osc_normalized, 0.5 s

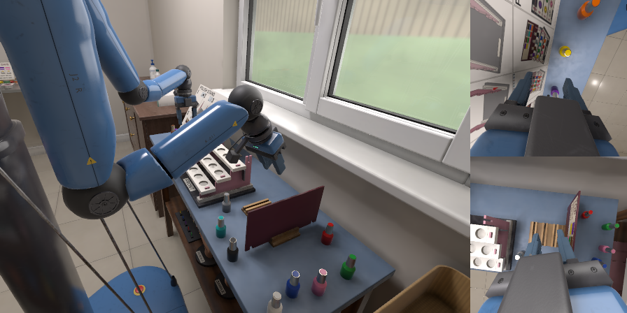R 486 -154 209, 51 8 -86, 28 -96 7, 35. L 448 493 133, 0 -14 -99, -100 0 0, 64. Base. Camera 112 -607 535, 43 78 -46, 88 -47 3

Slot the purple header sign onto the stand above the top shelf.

[0.007, -0.381, -0.126, 0.125, -0.133, -0.396, 0.26, 0.000, 0.000, 0.000, 0.000, 0.000, 0.000, -0.36, 0.000, 0.000, 0.000]
